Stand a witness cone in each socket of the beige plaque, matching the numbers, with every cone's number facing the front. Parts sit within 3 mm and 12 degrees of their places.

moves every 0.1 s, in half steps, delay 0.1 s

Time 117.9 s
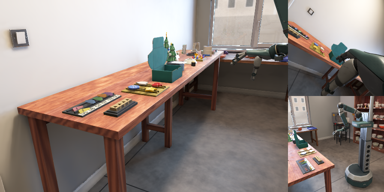C519 R613554498466588534444452568096t515488623i521606624m504606625e630438485

hold
E500510
E500536
E500568
E499594
E499601
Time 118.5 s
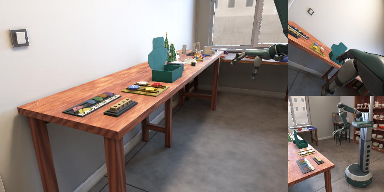C519 R613554498466588534444452568096t515488623i521606624m504606625e630438485

E499585
E500554
hold
hold
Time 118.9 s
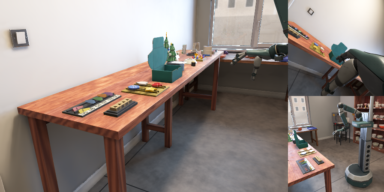C519 R613554498466588534444452568096t515488623i521606624m504606625e630438485

hold
hold
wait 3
Ri499500500m500490500
Ri497500500m500466493
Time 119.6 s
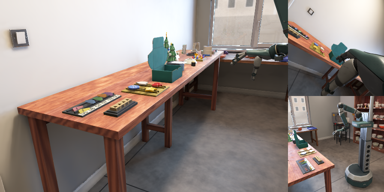C519 R613554498466588534444452568096t515488623i521606624m504606625e630438485

Ri495500500m501445471
Ri495500500m502451457
Rm502472461
hold
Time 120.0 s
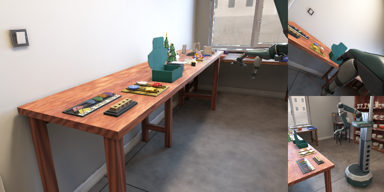C519 R613554498466588534444452568073t515488623i516605624m505548591e630438485

hold
Rm500500495
Rm500500496
hold
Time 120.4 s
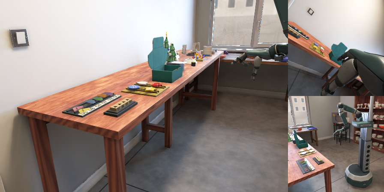C519 R613554498466588534444452568072t515488623i515605624m506543576e630438485

hold
R488502492488500500500t500510502i500484502
R474504481472502501500t500512502i500483502
R452508463451504501500t500513501i500485501
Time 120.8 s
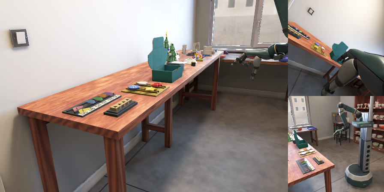C519 R612554497466589529444456570062t515493624i515597625m506543575e630437484

R434512446434510497500t500510500i500490500
R425516431423516491500t500509500i500490500
R423516419421522483500t500510500i500489500
R425518409424528474500t500510500i500489500
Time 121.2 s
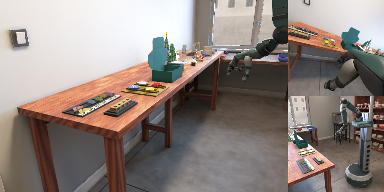C519 R598558483469594488451495587041t515506625i515581626m506543575e629424471

R427520398430534465500t500509500i500488500
R433522389439536457500t500509500i500494500
R440522381449540449500t500509500i500493500
R449522373460542441500t500510500
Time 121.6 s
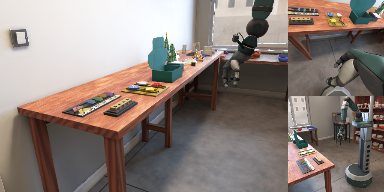C519 R584561461484585450478547586024t515517625i515570626m506543574e624419456

R456522370475542434500t500501499i500495499
R465522364489540431500t500502499i500495499m500500498
R475522364503538430500t500502499i500498499m500501500
R486522364517536431500t500505500i500498500m500500499
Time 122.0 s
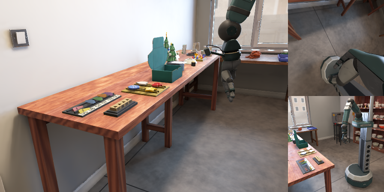C519 R576565433505579439529558577016t515522624i516564625m506543573e612427439

R494520367532530433500i500499500m500500498
R501520369541524437500
R507520380548518446500t500502500i500502500m500500501
R511516410543512461500
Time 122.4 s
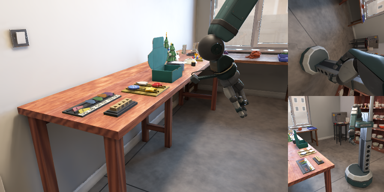C519 R576569405531584456563517576011t515527624i516563625m506543572e602447417

R511512443530506476500
R508508476514502487500
hold
hold
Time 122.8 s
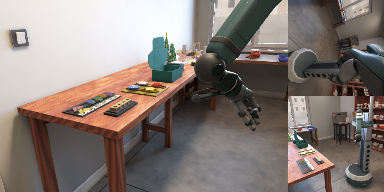C519 R578571394543585471566492574012t515528624i516565625m506543574e600464404

R499500504500500500500
hold
hold
B501500501
B509500509
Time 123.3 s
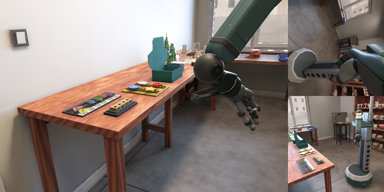C519 R578571395543585471567492574012t515528624i516565625m506543574e600464404

B523500523
R498500500 B539501540
B551502552
R498502500 B557503559
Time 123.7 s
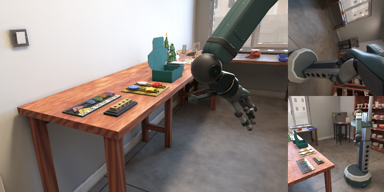C519 R574571394544585473562492578011t515528624i516565625m506543574e596464405

B556503558
B550503551
B538502538
R502498500 B523501521
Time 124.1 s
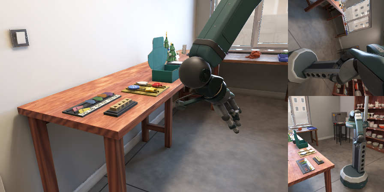C519 R563571392549585481548492587011t515528624i516565625m506543574e583465406

B510500506
R504498500 B509500499
B517500499
B529500500
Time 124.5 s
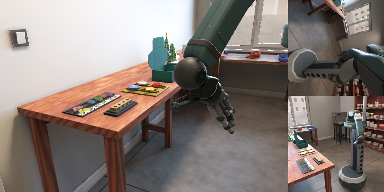C519 R560571392549585483545492589011t515528624i516565625m506543574e578464407

B540500500
B549500499
B556500499
B562500499
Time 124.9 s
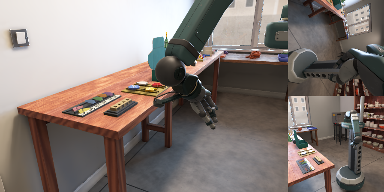C519 R547571401549585483545492589011t515528624i516565625m506543574e566464415

B567500500
R498500502 B570500500
B571500500
B571500499
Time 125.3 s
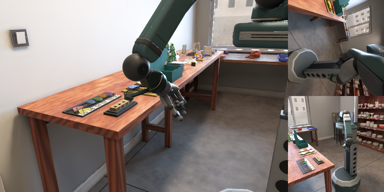C519 R525571417549585483545492589011t515528624i516565625m506543574e544464431

B568500499
B564500499
B559500500
B552500500
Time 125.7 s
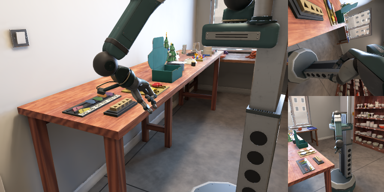C519 R501571433549585482545492589011t515528624i516565625m506543574e521464448

B543500500
B534500500
B524500500
B513500500
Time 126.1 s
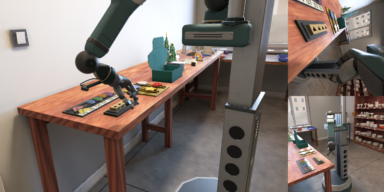C519 R486571444549585482545492589011t515528624i516565625m506543574e505464459

B507500499
B511500496
B523500491
B537500486
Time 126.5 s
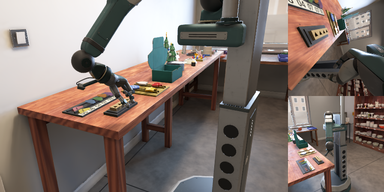C519 R482571447549585482546492589011t515528624i516565625m506543574e501464462

B549499481
B558499478
B563499476
B566499476
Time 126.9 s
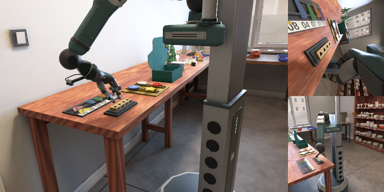C519 R465571464548585480550492586011t515528624i516565625m506543574e484464477

B566499475
R500500502500500500500 B564499476
B557499478
B549499481
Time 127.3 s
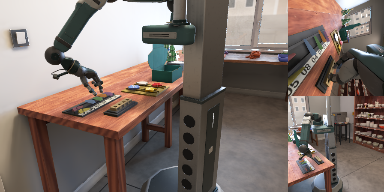C519 R441571489547585477556492583011t515528624i516565625m506543574e462465501

R504498498 B539499486
R504498498 B527500491
B514500496
hold
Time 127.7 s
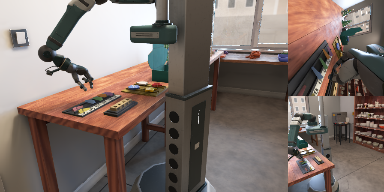C519 R427571506546585474560492580011t515528624i516565625m506543574e449464517

hold
hold
hold
R502514496 B500500500
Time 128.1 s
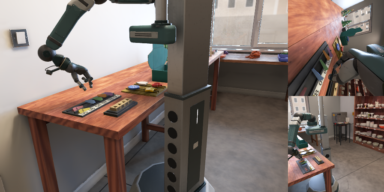C519 R427571506545585474560492580011t515528624i516565625m506543574e448464518

R505530489502498500500
R504548485
R505558487502498500500
R503558492
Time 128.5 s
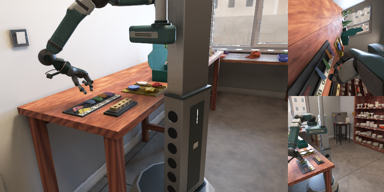C519 R427577505546585476559491580011t515528624i516565625m506543574e448470516

R502548498
R500534500
R500524502
R500516500
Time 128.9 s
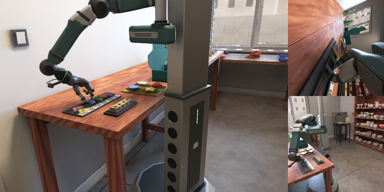C519 R428587504546586477558490581011t515528624i516565625m506543574e448481515

R500510500
hold
hold
Rt501504500i500496500
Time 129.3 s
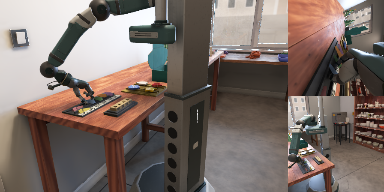C519 R428589504546586476558491581011t514528624i516565625m506543574e449483515

R502502500500500500500
hold
Rt501504500i500496500
Rt501504500i500496500
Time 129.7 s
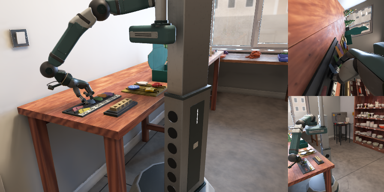C519 R428589504546586476558491581006t514531624i516562625m506543574e449482515

Rt501504500i500496500
Rt501504500i500499500
Rt501502499i500498499
Rm500500498
Rt502503499i501496499
Rm500500497
hold
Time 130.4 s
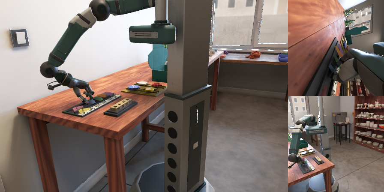C519 R428589504546586476558491581003t514533624i516559625m506544572e449483515

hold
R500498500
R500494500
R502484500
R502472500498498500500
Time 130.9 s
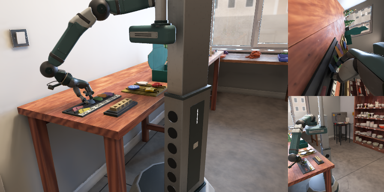C519 R428588504546586476558491581003t515533624i516558625m506544571e449482515

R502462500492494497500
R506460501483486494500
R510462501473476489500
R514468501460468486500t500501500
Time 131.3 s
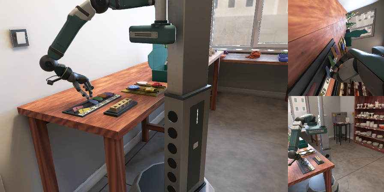C519 R429581504550582473553496585000t516536624i517556625m506543571e448474515

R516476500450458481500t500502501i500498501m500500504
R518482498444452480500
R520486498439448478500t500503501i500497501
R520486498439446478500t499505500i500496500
